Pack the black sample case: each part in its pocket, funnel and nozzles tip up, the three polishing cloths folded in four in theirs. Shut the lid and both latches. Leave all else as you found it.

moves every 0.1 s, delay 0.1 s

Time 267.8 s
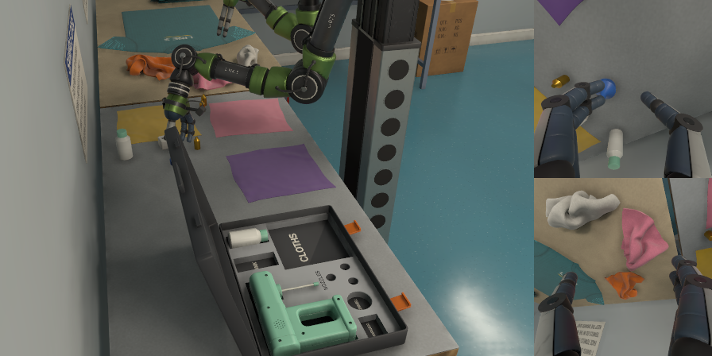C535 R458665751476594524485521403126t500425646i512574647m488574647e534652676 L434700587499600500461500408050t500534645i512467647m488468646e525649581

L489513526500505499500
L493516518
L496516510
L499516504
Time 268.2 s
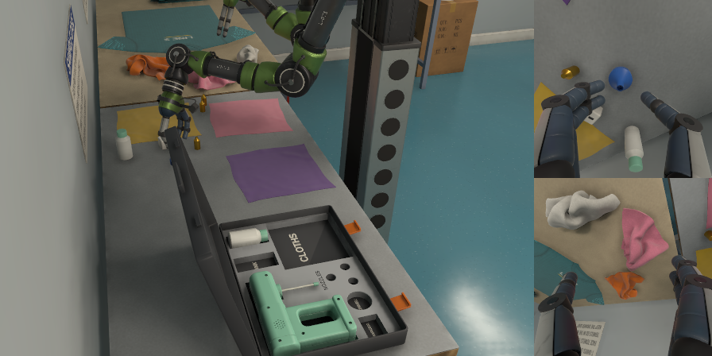C535 R458665751476594524485521403126t500425646i512574647m488574647e534652676 L429704597500600499456499410050t500534645i512467647m488468646e519647585

L500512501
L500509500
hold
hold
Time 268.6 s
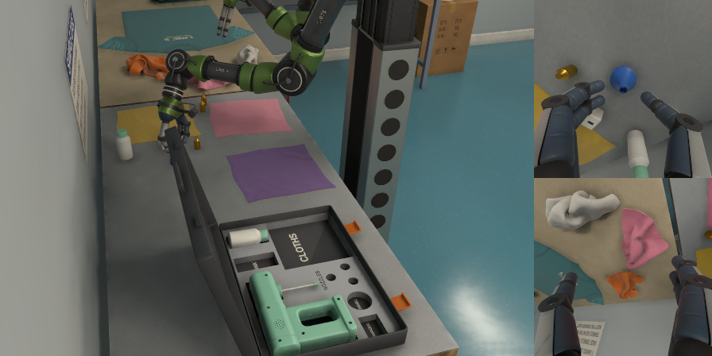C535 R458665751476594524485521403126t500425646i512574647m488574647e534652676 L428708598500600499455500411050t500534645i512467647m488468646e517646586

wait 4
L502499499
hold
hold
hold
L502500499500501500500t500493500i500507500m500506500
L502501498t500488500i500512500m500511500
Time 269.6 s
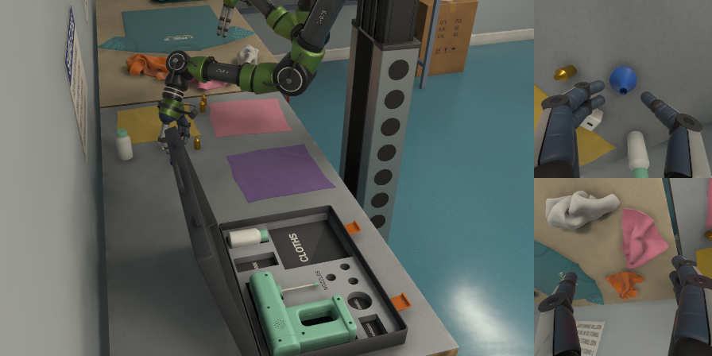C535 R458665751476594524485521403126t500425646i512574647m488574647e534652676 L428709598500600500455500410050t500534645i512467647m488468646e518646586

L502503498t500489500i500512500m500512500
L502505497t500495499i500504499m500504500
L502507497t500498500i500503500m500502500
L502507497501501500500t500496499i500504499m500503499
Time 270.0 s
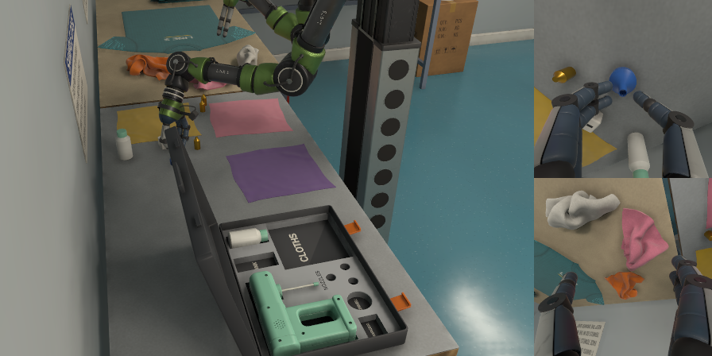C535 R458665751476594524485521403126t500425646i512574647m488574647e534652676 L429710598500600499455500411028t500523645i512478647m488478646e518646585

L502506497t500488496i500510497m500509497
L502504498t500498500i500502500m500502500
Lt500493498i500506499m500506499
Lt500506503i500496502m500497502
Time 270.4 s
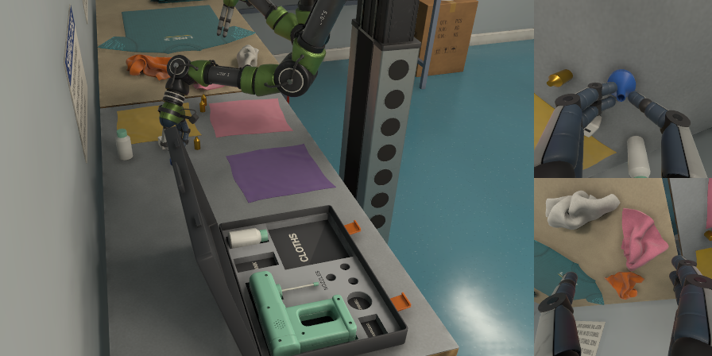C535 R458665751476594524485521403126t500425646i512574647m488574647e534652676 L429712597500600500454500411015t500515643i512484645m488483645e518647585

Lt500505502
hold
hold
hold
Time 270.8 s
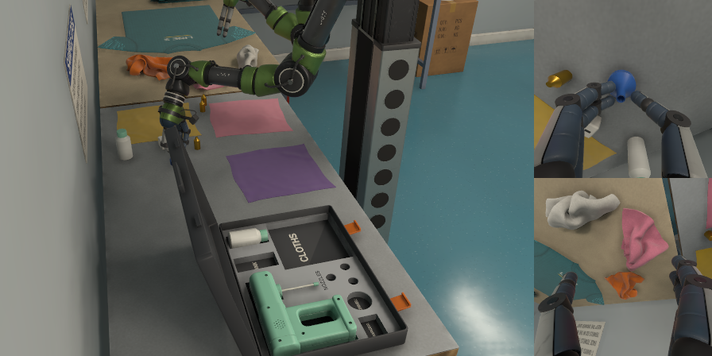C535 R458665751476594524485521403126t500425646i512574647m488574647e534652676 L429712597500600500454500411023t500521646i512480647m488480647e518647585

Lt500496500i500504500m500504500
Lt500495500i500505500m500505500
Lt500495500i500505500m500505500
Lt500495500i500505500m500505500
Lt500495500i500505500m500505500
Lt500495500i500505500m500505500
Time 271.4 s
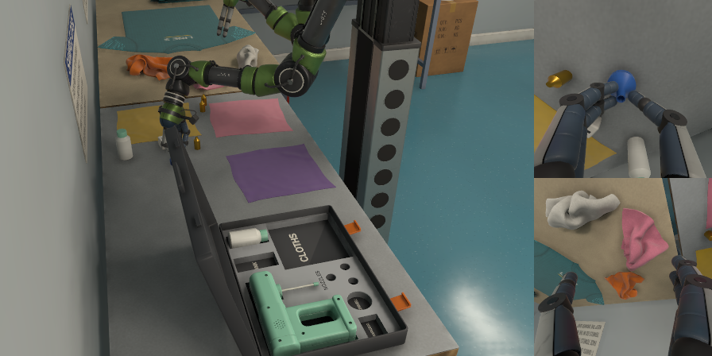C535 R458665751476594524485521403126t500425646i512574647m488574647e534652676 L429712597500600500454500411012t500515646i512486647m488486647e519647585

Lt500495500i500506500m500505500
Lt500495500i500506500m500505500
Lt500499499i500501499m500501499
Lt500495497i500503498m500504498
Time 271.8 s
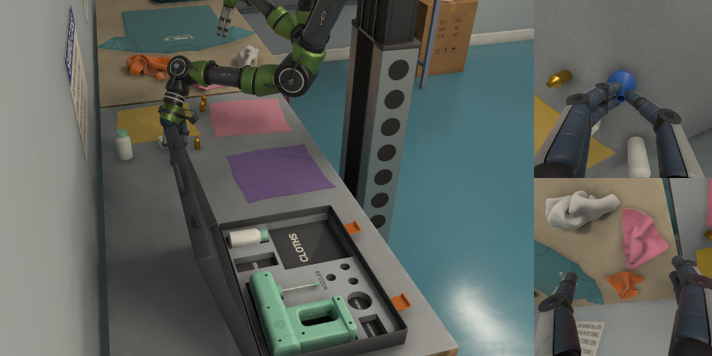C535 R458665751476594524485521403126t500425646i512574647m488574647e534652676 L429712597500600500454500411003t500511646i512491648m488490647e519647585

Lt500491495i500506496m500507496
Lt500489495i500509496m500508496
Lm500508497
hold
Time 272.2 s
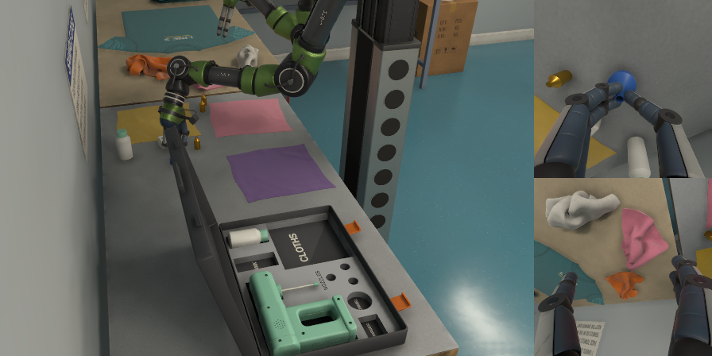C535 R458665751476594524485521403126t500425646i512574647m488574647e534652676 L429712597500600500454500411000t500509644i512491646m488492646e519647585

hold
L502498499
L501497499
L501494499
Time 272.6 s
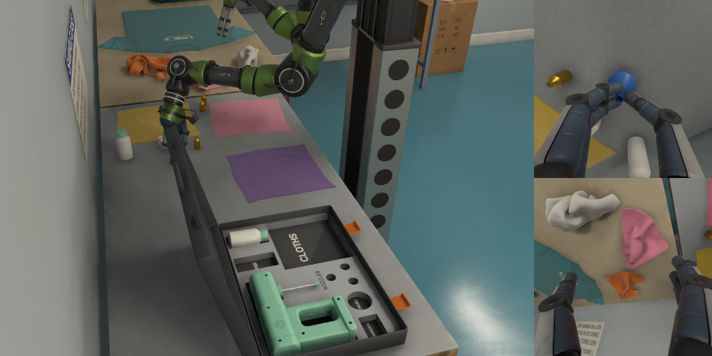C535 R458665751476594524485521403126t500425646i512574647m488574647e534652676 L429712597500600500454500411000t500509644i512492646m488491646e519647585

L501492499500500501500
L501489500
L502487499
L504485498500499500500
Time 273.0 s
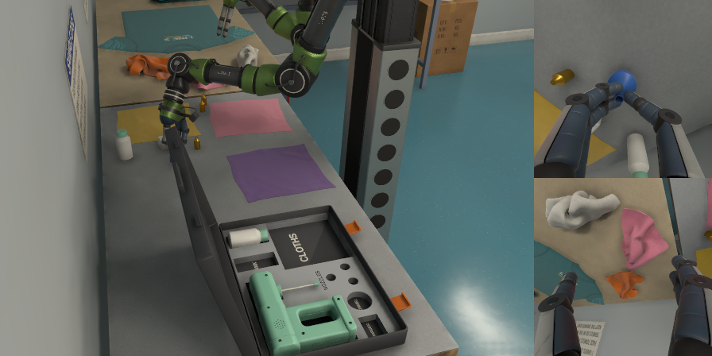C535 R458665751476594524485521403126t500425646i512574647m488574647e534652676 L429710597500600500454500411000t500509644i512492646m488491646e519647585

L507484495500498500500
L510484492500498500500
L513483489500497500500
L516483486500497500500
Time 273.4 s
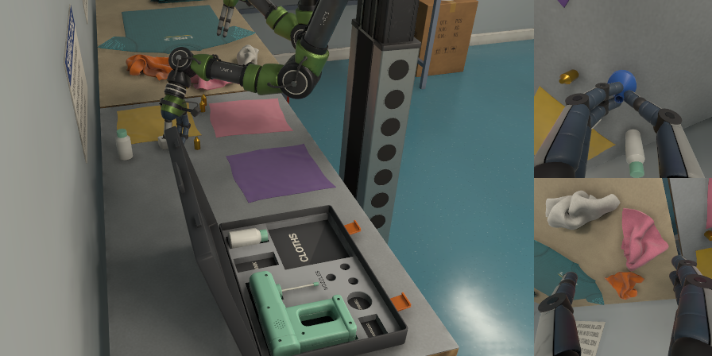C535 R458665751476594524485521403126t500425646i512574647m488574647e534652676 L431705595499600500455500411000t500509644i512492646m488491646e521648584

L518483485500496500500
L517484485
L515486487499497500500
L512489490
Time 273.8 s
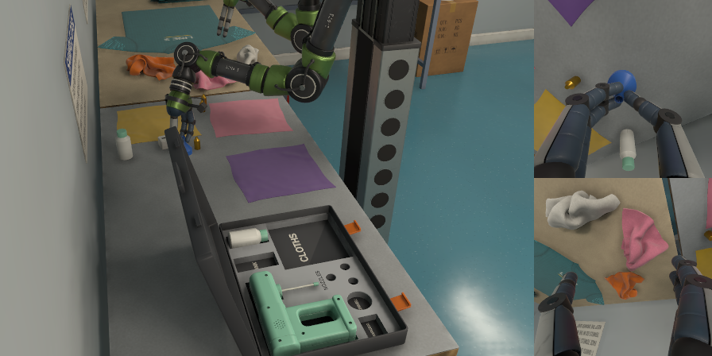C535 R458665751476594524485521403126t500425646i512574647m488574647e534652676 L436700591499600500459500409000t500509644i512492646m488491646e526649582

L509493493500498500500
hold
L503498497
hold
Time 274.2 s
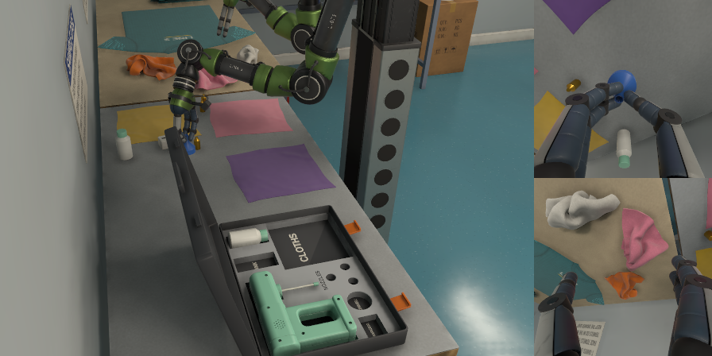C535 R458665751476594524485521403126t500425646i512574647m488574647e534652676 L439698589499600500460500408000t500509644i512492646m488491646e529650581

hold
hold
L503499498
L504499495500499499500
L507498490500498499500
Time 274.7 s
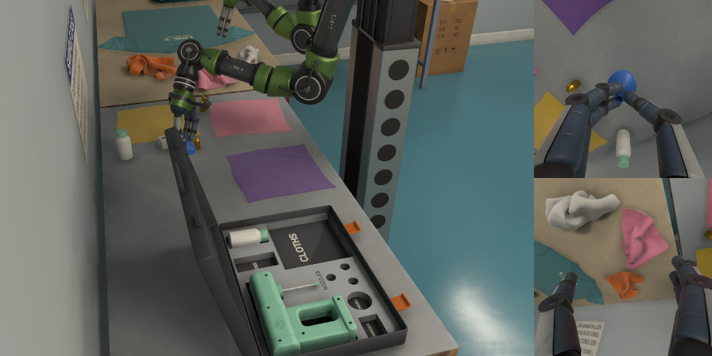C535 R458665751476594524485521403126t500425646i512574647m488574647e534652676 L439697589499600500461500408000t500509644i512492646m488491646e529650580

L510498485500496499500
L514497479500495499500
L518497474500494499500
L522496467501493499500
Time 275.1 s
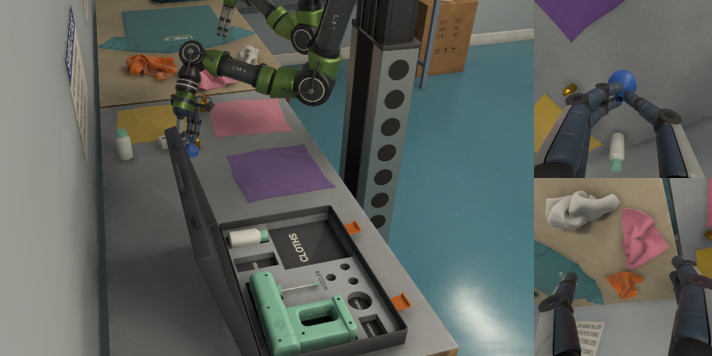C535 R458665751476594524485521403126t500425646i512574647m488574647e534652676 L442697584500600500464500407000t500509644i512492646m488491646e531651579

L526496462501491499500
L529496457501490498500
L532496453501489498500
L533496451501488498500
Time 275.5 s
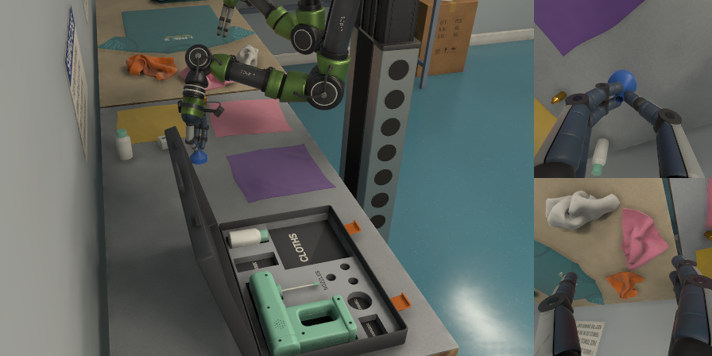C535 R459665751476594524485521403126t500425646i512574647m488574647e534652676 L450696572502600502474502404000t500509644i512492646m488491646e537652576

L534495450500488498500
L535495450500487497500
L536495450500487497500
L536494450500487498500
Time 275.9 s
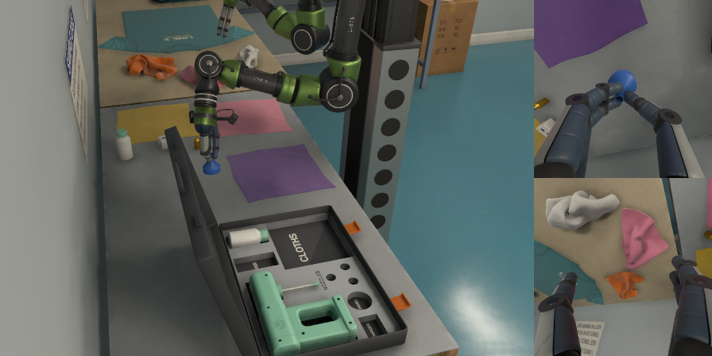C535 R459665751476594524485521403126t500425646i512574647m488574647e534652676 L461694556504600503487504401000t500509644i512492646m488491646e545652574

L536494451500488498500
L537494452500488498500
L538494452500488498500
L538494452500487498500
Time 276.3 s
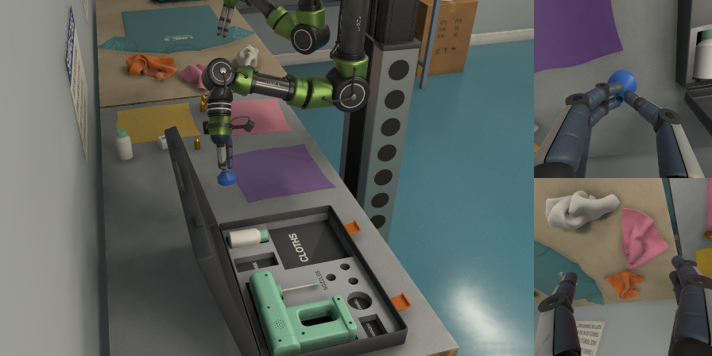C535 R459665751476594524485521403126t500425646i512574647m488574647e534652676 L472693540505600505501505400000t500509644i512492646m488491646e551653575

L539494453499487498500
L539494453499487499500
L539494454499487499500
L540494454499487499500
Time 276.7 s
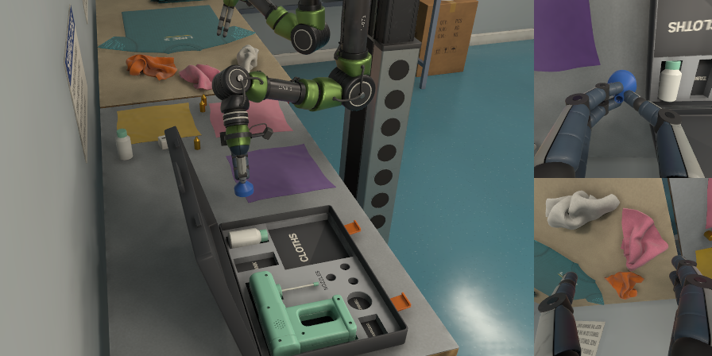C535 R458665751476594524485521403126t500425646i512574647m488574647e534652676 L485691526506600506515505401000t500508644i512492646m488491646e554652576

L540494454499487499500
L541494454499487499500
L541494455499488499500
L541494455499488499500
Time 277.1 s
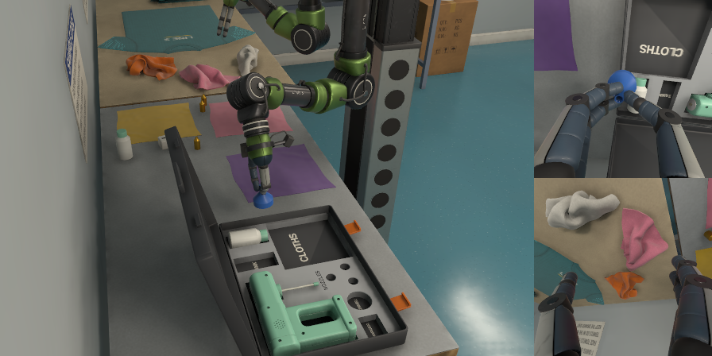C535 R458665751476594524485521403126t500425646i512574647m488574647e534652676 L497689511506600507529505405000t500508644i512492646m488491646e554652578

L541494455499488499500
L542495455498487499500
L542495455498487499500
L542496455498488500500
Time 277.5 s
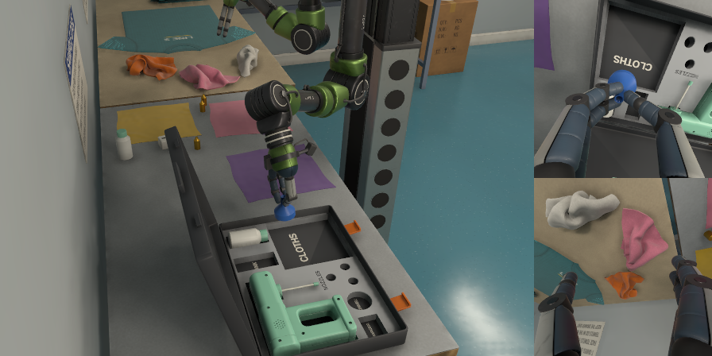C535 R458665751476594524485521403126t500425646i512574647m488574647e534652676 L510688497505600507542504409000t500508644i512492646m488491646e551653576

L542497455499488500500
L542498455499488501500
L541499455498488501500
L541502455498488501500
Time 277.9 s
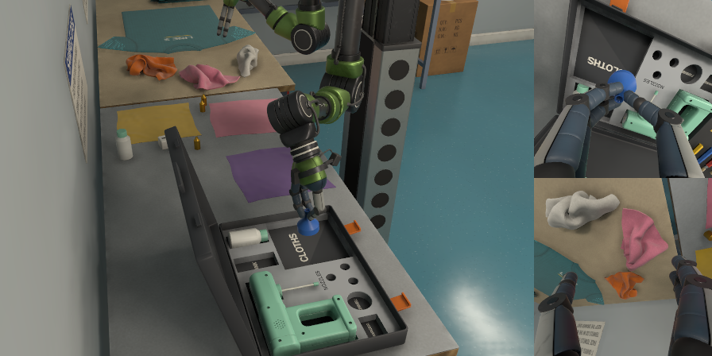C535 R459665751476594524485521403126t500425646i512574647m488574647e534652676 L524687483503600507554504416000t500508644i512492646m488491646e548652570

L540504455498488502500
L538507455498489502500
L536510457499489503500
L532513459499490503500
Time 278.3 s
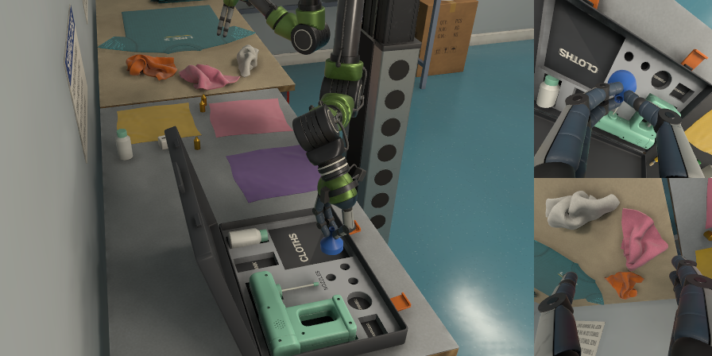C535 R459665751476594524485521403126t500425646i512574647m488574647e534652676 L536689468500600506564504424000t500508644i512492646m488491646e546652561

L529515463499491503500
L524516467498493502500
L521517472498494502500
L517518477499495502500
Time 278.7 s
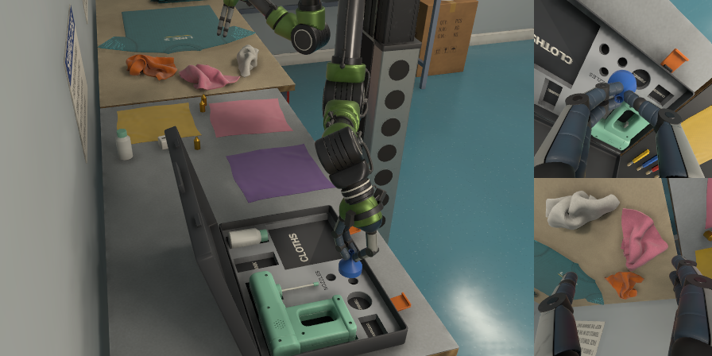C535 R459665751476594524485521403126t500425646i512574647m488574647e534652676 L545694456497600505571506430000t500508644i512492646m488491646e546650551

L513518482499496501500
L509516486
L506514491
L504511494
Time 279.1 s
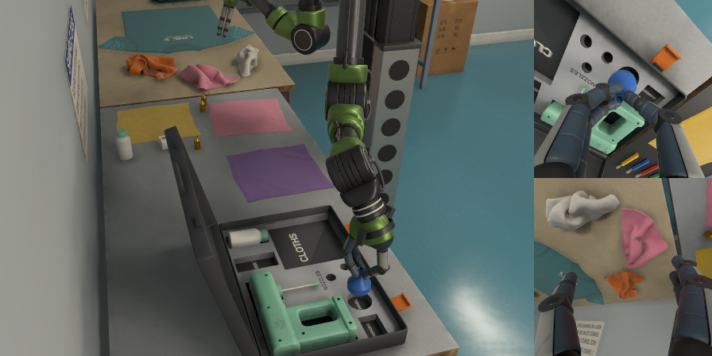C535 R459665751476594524485521403126t500425646i512574647m488574647e534652676 L549700450495600505574507433000t500508644i512492646m488491646e547648546

L503509497
L503506498
hold
hold
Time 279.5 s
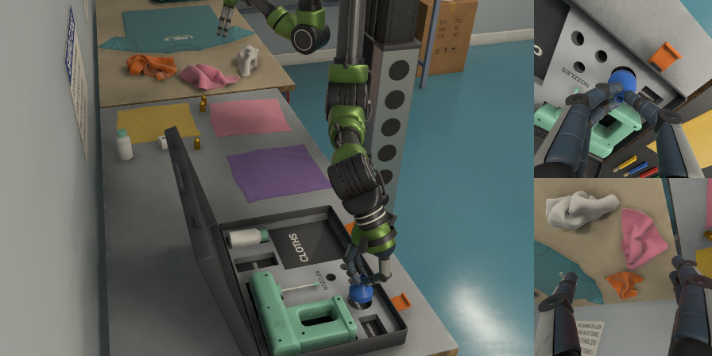C535 R459665751476594524485521403126t500425646i512574647m488574647e534652676 L550703449495600504574506433000t500508644i512492646m488491646e547648544

L501500500
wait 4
L500499502
L500499503
hold
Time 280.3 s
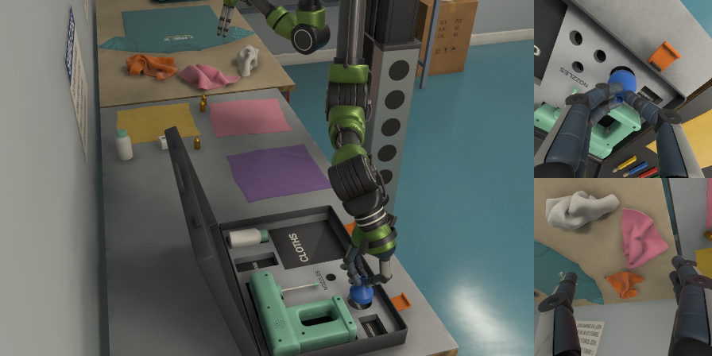C535 R459665751476594524485521403126t500425646i512574647m488574647e534652676 L550703449495600504574506433000t500508644i512492646m488491646e547648544

hold
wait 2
L501501501500500501500
L501502501
L501504501
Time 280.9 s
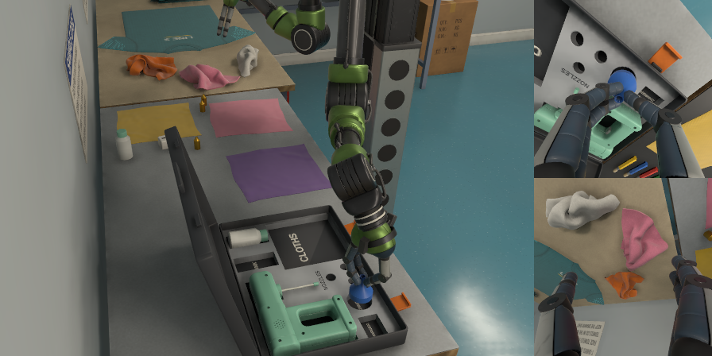C535 R459665751476594524485521403126t500425646i512574647m488574647e534652676 L550703449495600504574506433000t500508644i512492646m488491646e547648545

L500505500
L500507500
L500507500500500501500
L500507501
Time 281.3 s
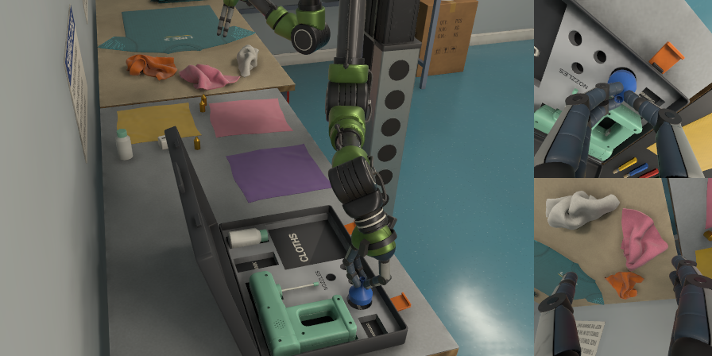C535 R459665751476594524485521403126t500425646i512574647m488574647e534652676 L550705449495600504574507433000t500508644i512492646m488491646e547648545

L501507501
L501507501
L501508501
L501507501
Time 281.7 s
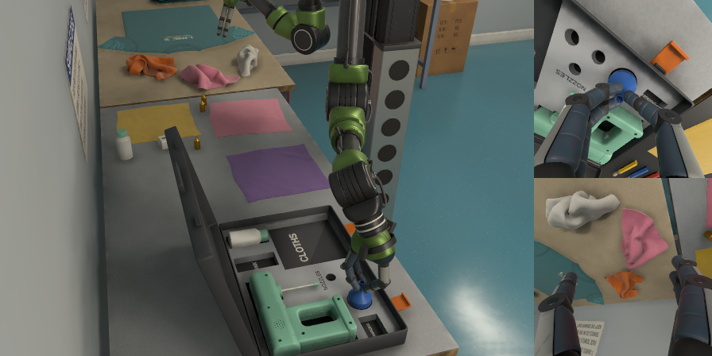C535 R459665751476594524485521403126t500425646i512574647m488574647e534652676 L550707449494600504574507433000t500508644i512492646m488491646e547648545

L500507500
L500507500
L500506501
L501505501
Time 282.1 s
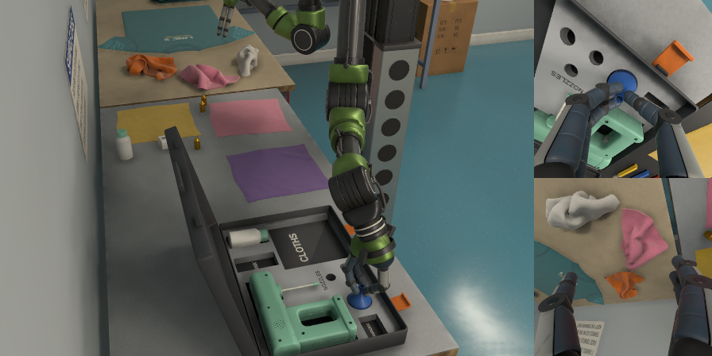C535 R459665751476594524485521403126t500425646i512574647m488574647e534652676 L550710449494600504574507433000t500508644i512492646m488491646e547648544

L501503501
hold
hold
hold
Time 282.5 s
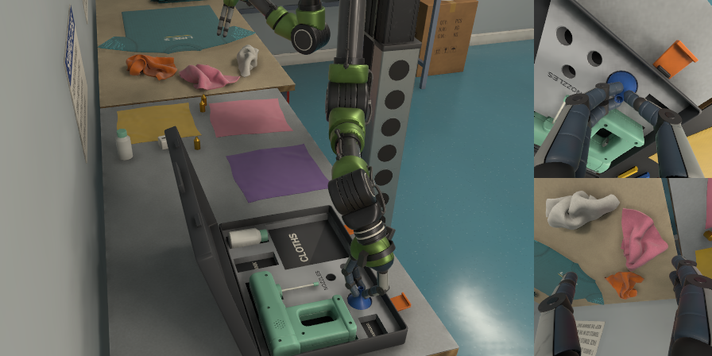C535 R459665751476594524485521403126t500425646i512574647m488574647e534652676 L550711449494600504574507433000t500508644i512492646m488491646e547648544

Li500507497
Lt500496498i500503498m500503498
Lt500505500i500495500m500495500
Lt500511501i500490500m500490500
Lt500511501i500490501m500490501
Li500491501m500491501
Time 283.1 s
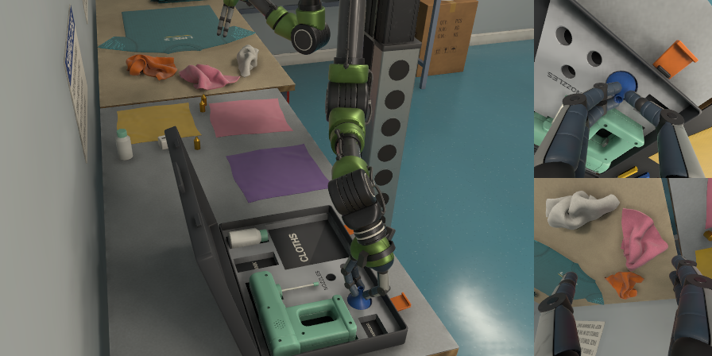C535 R459665751476594524485521403126t500425646i512574647m488574647e534652676 L550711449494600504574507433008t500513645i512488646m488487646e547648544

Lm500496500
Li500499500m500499500
Lm500501500
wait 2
L500498501t500509500i500492500m500491500
L500495501t500517500i500484500m500483500
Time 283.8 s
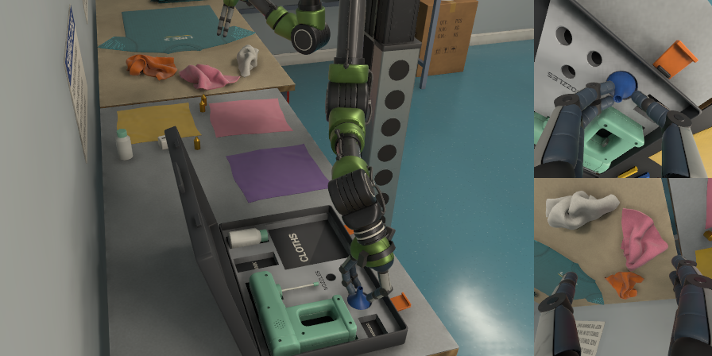C535 R459665751476594524485521403126t500425646i512574647m488574647e534652676 L550711449494600504574507433023t500520645i512480647m488481647e547648544

L500491501t500515500
L499487502
L496484506500498501500
L492482511500496502500
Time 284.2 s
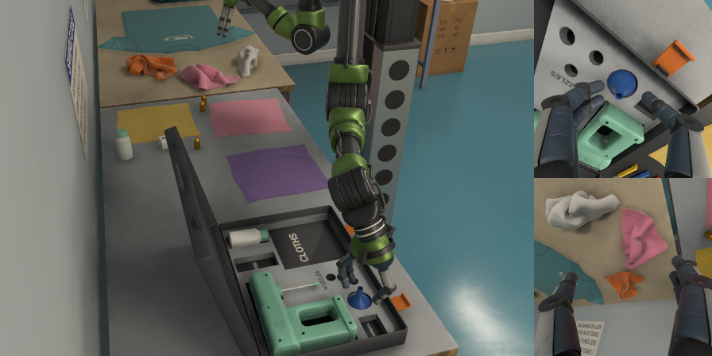C535 R459665751476594524485521403126t500425646i512574647m488574647e534652676 L549709449494600504574507433054t500536645i512466647m488465647e547648545

L485480518500494503500
L479480525500492505500
L471483533500489506500
L465486539500486508500
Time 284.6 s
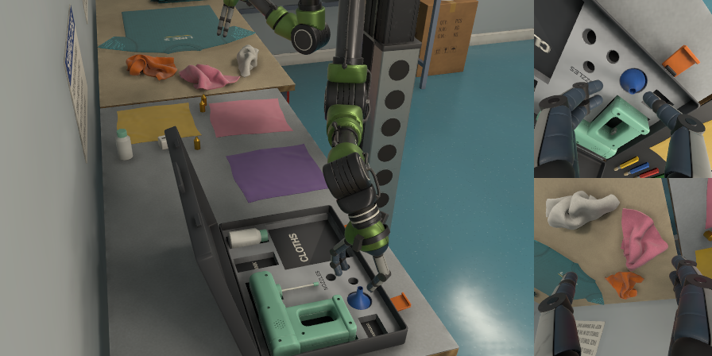C535 R459664751476594524485521403126t500425646i512574647m488574647e534652676 L545703454491600503577509437056t500537645i512464647m488464647e547649549

L461488545500485508500
L458490548500484509500
L457492550500483510500
L457493551500483510500
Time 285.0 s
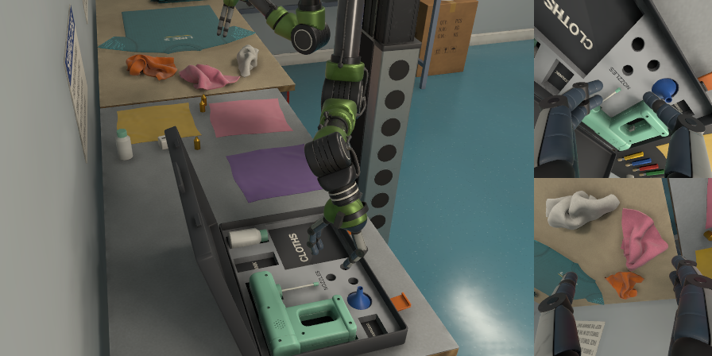C535 R459665751476594524485521403126t500425646i512574647m488574647e534652676 L533699466482598500585516450056t500537645i512464647m488464647e546651559

L457495551501483510500
L458496551501482510500
L458498552501482510500
L458500552501482510500
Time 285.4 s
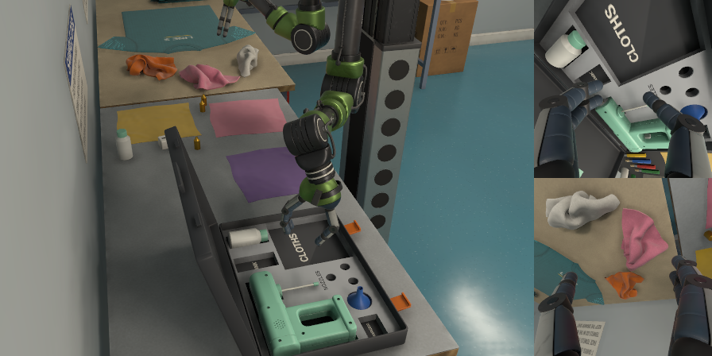C535 R459665751476594524485521403126t500425646i512574647m488574647e534652676 L518698482472596495591525467056t500537645i512464647m488464647e548652570

L458502552502482511500
L458503553502481511500
L458504553503481511500
L459506553503480510500
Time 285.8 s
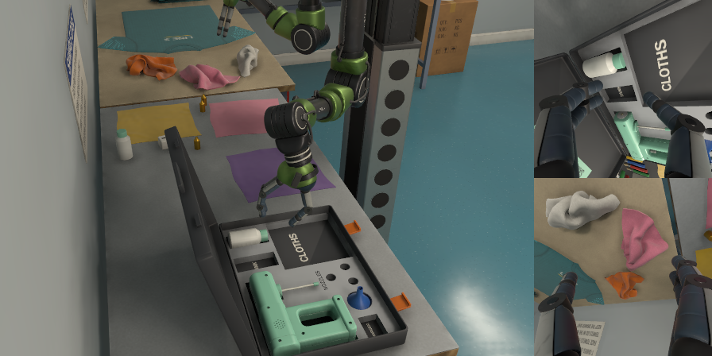C535 R459665751476594524485521403126t500425646i512574647m488574647e534652676 L504698498464593489593535486056t500537645i512464647m488464647e553652579

L459508553503480510500
L460508552504480509500
L460509552505479509500
L460510552505478508500
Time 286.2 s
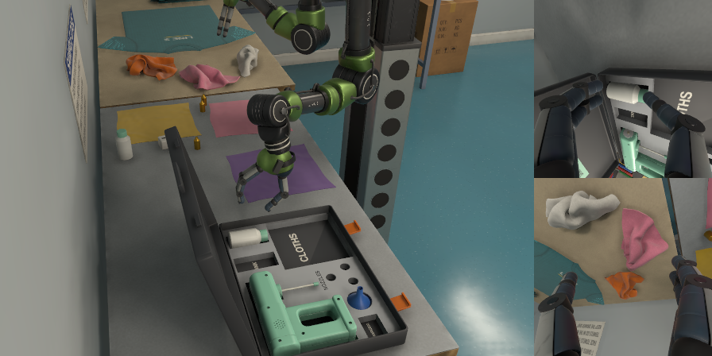C535 R459665751476594524485521403126t500425646i512574647m488574647e534652676 L490700515457589482589544507056t500537645i512464647m488464647e559652584

L461511552506478507500
L462510551507477506500
L463509550507477506500
L463508550508477505500
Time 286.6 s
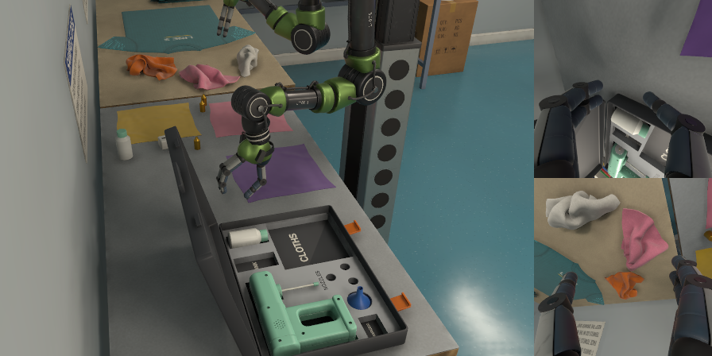C535 R459665751476594524485521403126t500425646i512574647m488574647e534652676 L477703531456586476581550531056t500537645i512464647m488464647e562651582

L464507549508477504500
L465506548509477503500
L466505548509477502500
L467504548510477501500
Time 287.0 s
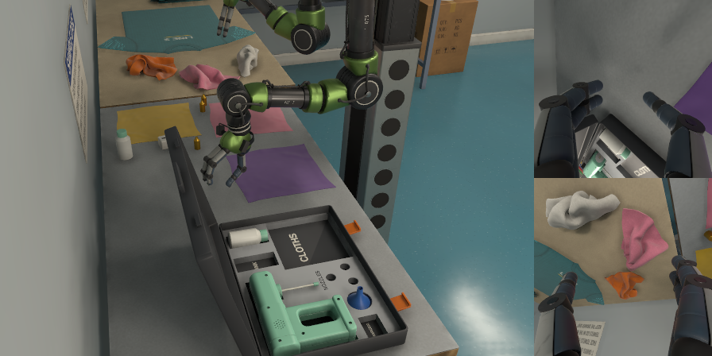C535 R459665751476594524485521403126t500425646i512574647m488574647e534652676 L465705546459586471568550554056t500537645i512464647m488464647e559652577

L468503548510477500500
L468502548510477500500
L469501547510477500500
L470500547510477499500
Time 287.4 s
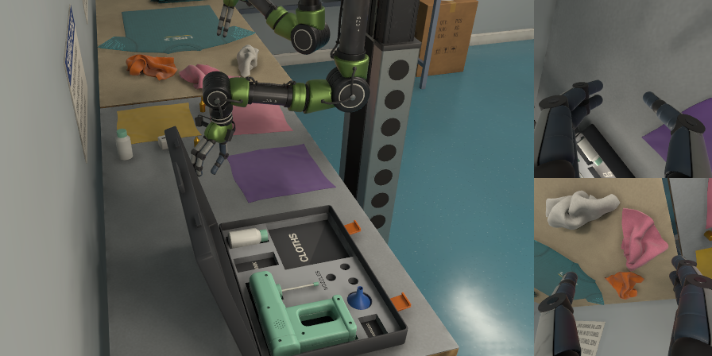C535 R458665751476594524485521403126t500425646i512574647m488574647e534652676 L455706561466589469551545574056t500537645i512464647m488464647e550653574

L471499546510477499500
L471498546510477499500
L472497546510477498500
L472496546511478498500
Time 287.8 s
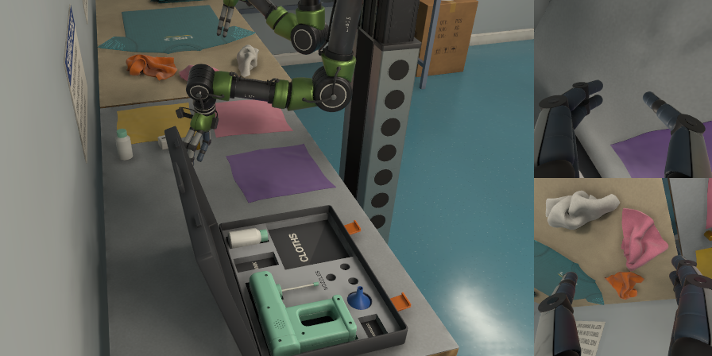C535 R458665751476594524485521403126t500425646i512574647m488574647e534652676 L445707575475592471530536588056t500537645i512464647m488464647e540652575

L473495545511478498500
L474495544511478498500
L474495544511478498500
L475494544511478497500
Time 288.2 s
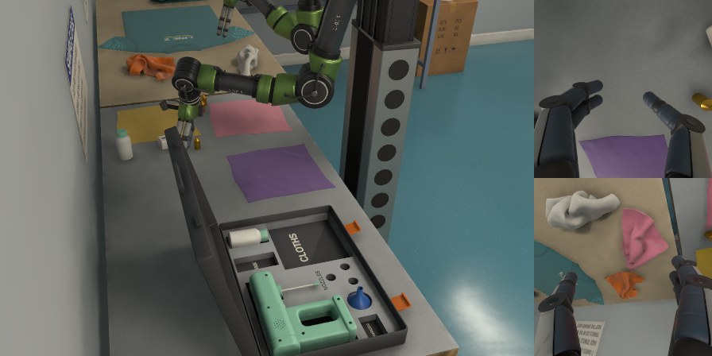C535 R458665751476594524485521403126t500425646i512574647m488574647e534652676 L436706590484596476508525596056t500537645i512464647m488464647e529650577

L475494543510478497500
L476493543510478497500
L476493542511478497500
L477493542511478497500
